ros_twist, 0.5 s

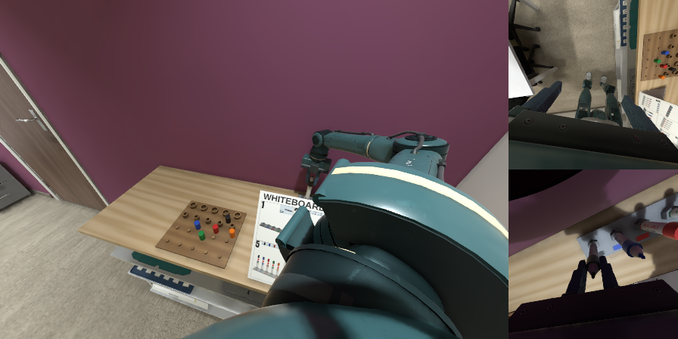R 242 -689 139, 0 0 -100, -98 -19 -1, 24. L 393 140 443, 0 0 -100, 0 -100 0, 110. Base. Head -52 36. Camera 83 -68 629, 50 -64 -59, -79 -62 0

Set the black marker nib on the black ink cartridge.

right_twist: {linear: {x: -0.002, y: 0.001, z: 0.000}, angular: {x: 0.02, y: 0.01, z: -2.00}}
right_gripper: {position: 0.019}
left_twist: {linear: {x: 0.000, y: 0.000, z: 0.000}, angular: {x: 0.00, y: 0.00, z: 0.00}}
left_gripper: {position: 0.110}
cmd_vel: {linear: {x: 0.000, y: 0.000}, angular: {z: 0.000}}
head: {pan: 0.00, tilt: 0.00}
